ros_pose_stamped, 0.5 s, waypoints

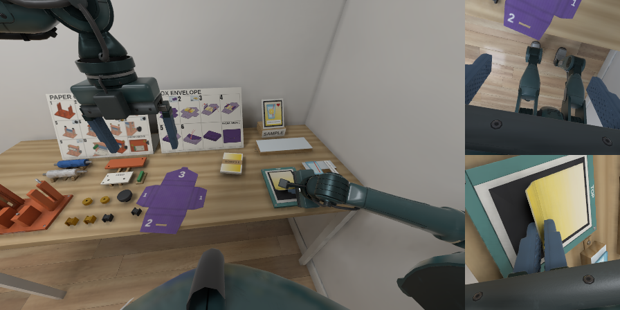R 445 -265 41, 62 1 -78, 78 -1 62, 6. L 391 142 313, 0 0 -100, 0 -100 0, 110. Base. Camera 113 -9 502, 76 -9 -64, -11 -99 0
right_pose: {position: {x: 0.4446, y: -0.2654, z: 0.0411}, orientation: {x: 0.671, y: 0.665, z: 0.236, w: 0.227}}
right_gripper: {position: 0.0063}
left_pose: {position: {x: 0.3911, y: 0.1425, z: 0.3135}, orientation: {x: 1.000, y: 0.000, z: 0.000, w: 0.000}}
left_gripper: {position: 0.1100}
base: {forward: 0.0000, left: 0.0000, turn_left: 0.000}

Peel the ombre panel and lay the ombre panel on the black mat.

right_pose: {position: {x: 0.4383, y: -0.2647, z: 0.0321}, orientation: {x: 0.672, y: 0.665, z: 0.235, w: 0.226}}
right_gripper: {position: 0.0131}
left_pose: {position: {x: 0.3915, y: 0.1424, z: 0.3134}, orientation: {x: 1.000, y: 0.000, z: 0.000, w: 0.000}}
base: {forward: -0.0001, left: -0.0002, turn_left: 0.000}
